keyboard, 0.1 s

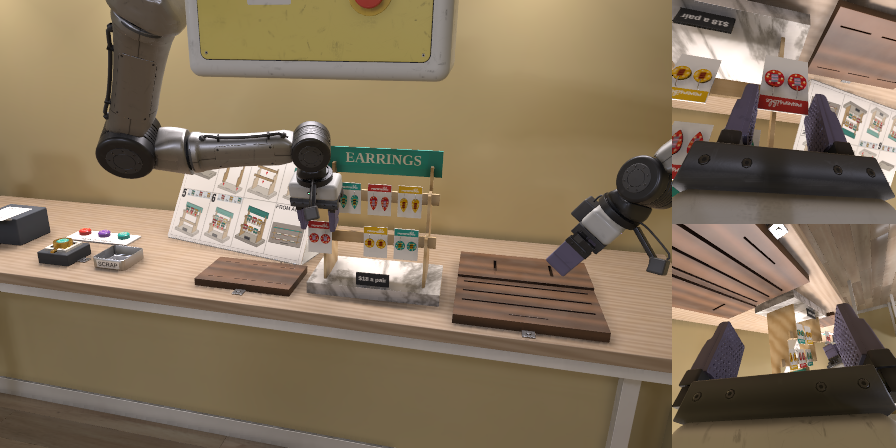R 399 353 875, -44 82 37, -64 0 -77, 94. L -32 360 1072, 7 94 33, -97 0 23, 49. Base. Camera 508, 0 32 95, 100 0 0

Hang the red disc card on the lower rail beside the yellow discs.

L> d15 r2 w5 x4
